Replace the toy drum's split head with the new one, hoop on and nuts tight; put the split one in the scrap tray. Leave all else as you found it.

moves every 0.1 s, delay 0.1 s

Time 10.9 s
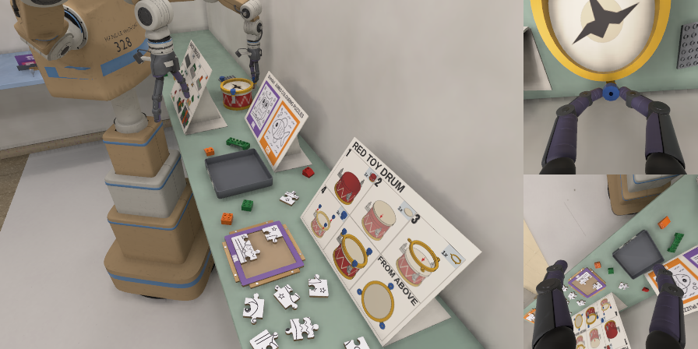C539 R435606462500600500536500593126t500426646i500574647e394523428 L487662639500600500459500591021t500520646i500482647e442567653

L499500500500444500500t500487495i500518493e499506501
L499501499500443500500t500486494i500521491
L499500499500444500500t500484494i500523490
L499500500500443500500t500484493i500524489
L499500500500443500500e501499499
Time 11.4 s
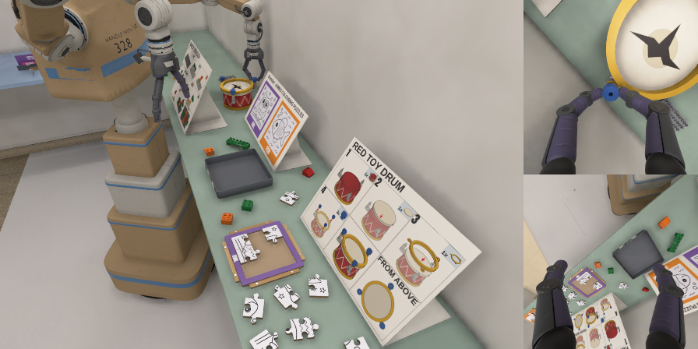C539 R435606462500600500536500593126t500426646i500574647e394523429 L487662639500600500400500503020t500519646i500482646e441572654

L499500500500443500500
L499500500500448500500
L498500500500466500500
L499500500
L499500500500498500500
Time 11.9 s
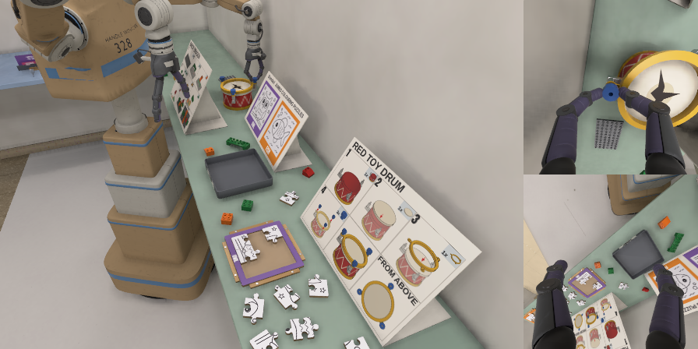C539 R435606462500600500536500593126t500426646i500574647e394523429 L487662639500600500422500437019t500519646i500483646e441573654

hold
Lt500488496i500518493
Lt500496499i500506498
Lt500501500i500499500
L499500499500501500500t500503500i500497500
L499500499500505500500t500505500i500495500
L499499500500525500500t500505500i500494500
L498498500500546500500t500503500e500491500
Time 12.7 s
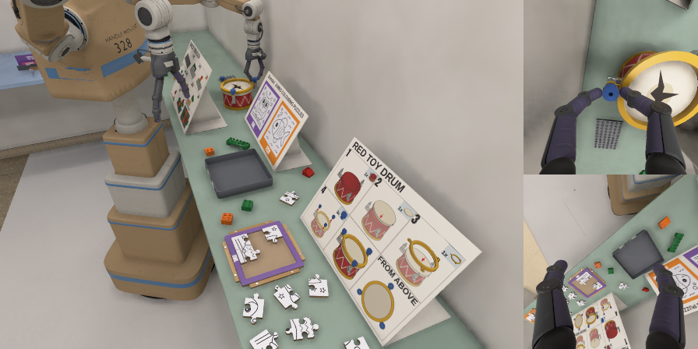C539 R435606462500600500536500593126t500426646i500574647e394523429 L487662639500600500421500439026t500522646i500479647e441573654

L499499500500558499500i500498500
L499500500500560499500
L499501500500559500500
L499500500500559500500e503489497
L499500500500559500500
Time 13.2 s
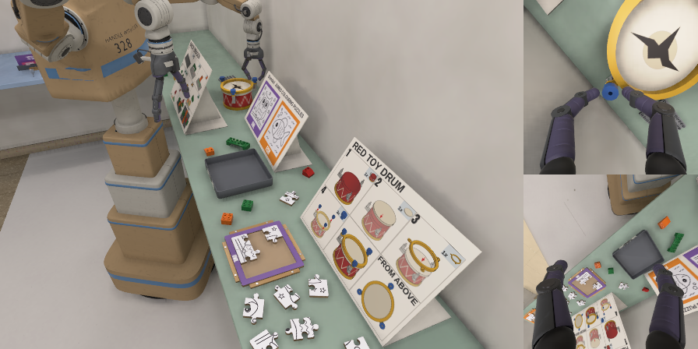C539 R435606462500600500536500593126t500426646i500574647e394523429 L487661639500600500405500531033t500525646i500475647e441569654

L499500500500559500500
L499501499500560500500
L499501499500560500500
L499500500500559500500
L499500500500559500500e501498498
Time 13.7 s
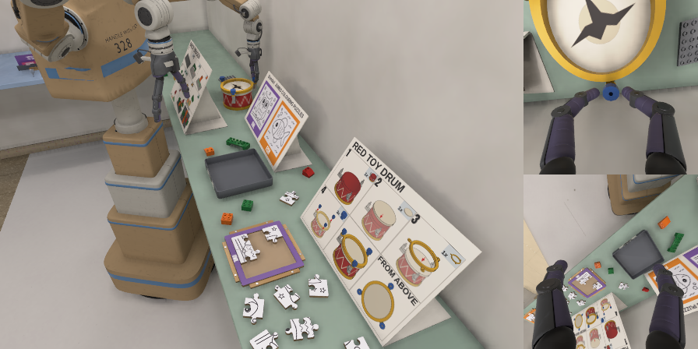C539 R435606462500600500536500593126t500426646i500574647e394523429 L487661639500600500494500600033t500525646i500475647e442564653

L499500500500559499500
L499501500500560499500e500500501
L499501500500560500500e501502499
L499502500501561500500
L499502500500560500500e502501499
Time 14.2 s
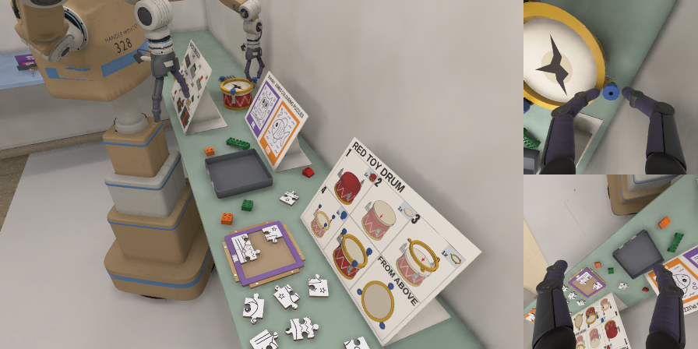C539 R435606462500600500536500593126t500426646i500574647e394523429 L487661639500600500584500553033t500525646i500475647e442564652

L499501499500557500500
L499501500500536500500
L499500500500513499500
hold
L499501500
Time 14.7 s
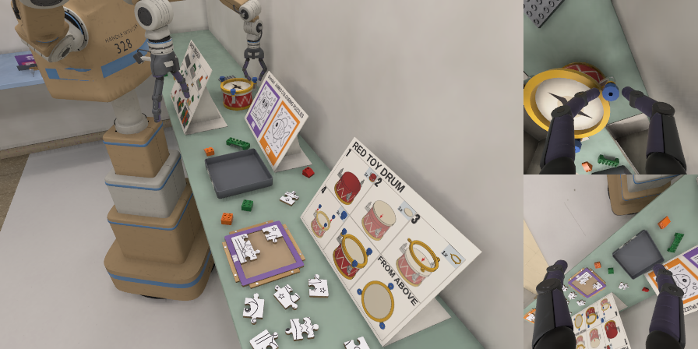C539 R435606462500600500536500593126t500426646i500574647e394523429 L487662639500600500600500491033t500525646i500475647e442564653

Lt500495500i500505500
hold
L499501500t500495500i500505500
L499501500500499500500t500495500i500505500
Lt500499500i500502500
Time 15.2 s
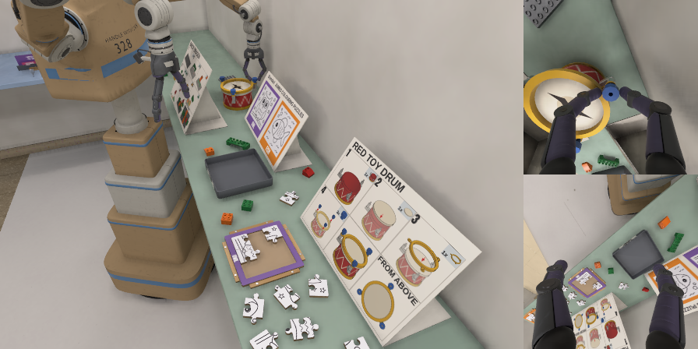C539 R435606462500600500536500593126t500426646i500574647e394523429 L487662639500600500600500491024t500520646i500480647e443564652

Lt500495498i500509497
L499501500500495500500t500490496i500516494
L499501500500475500500t500487495i500519492
L499500500500454500500
L499500500500443500500t500487495i500519493
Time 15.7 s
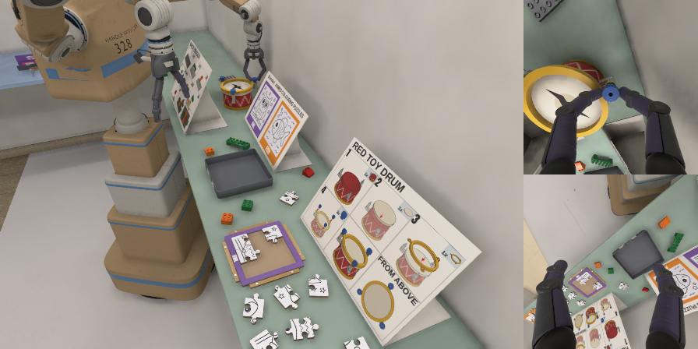C539 R435606462500600500536500593126t500426646i500574647e394523429 L487662639500600500600500506021t500519646i500482646e442565652

L499500500500440500500
L499500500500440500500
L499500499500440500500
L499500499500441500500
L499500500500440500500
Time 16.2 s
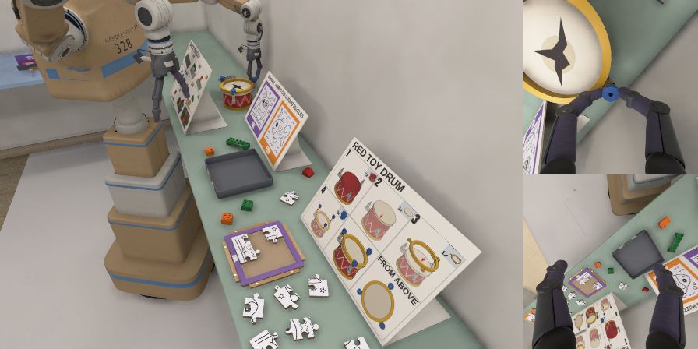C539 R435606462500600500536500593126t500426646i500574647e394523429 L487662639500600500543500590020t500519646i500482646e441570654

L499500500500441500500e500502499
L499500500500440500500
L499500500500441500500e500498499
L499501500500441500500
L499500499500440500500e500498499
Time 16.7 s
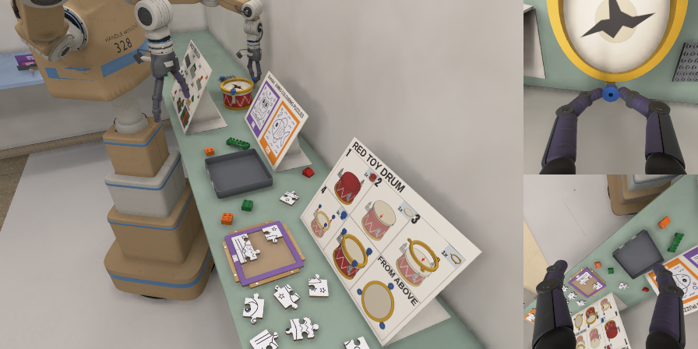C539 R435606462500600500536500593126t500426646i500574647e394523429 L487662639500600500432500574020t500519646i500482646e441572654

L499500500500440500500
L499500500500441500500e501498499
L499500500500440500500
L499500499500439499500
L498500500500444500500
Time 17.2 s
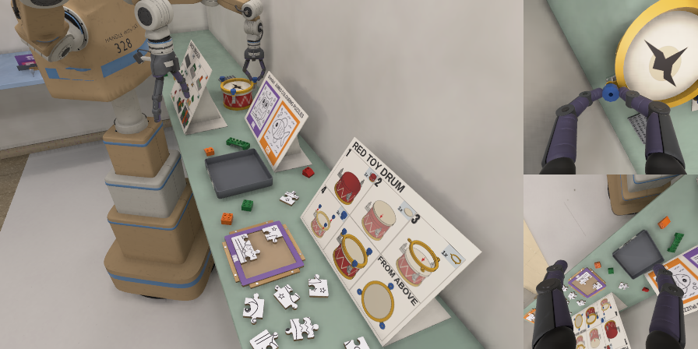C539 R435606462500600500536500593126t500426646i500574647e394523429 L487662639500600500403500475020t500519646i500482646e441573654

L498500500500464500500
L499501500500487500500
hold
hold
Lt500490497i500514495
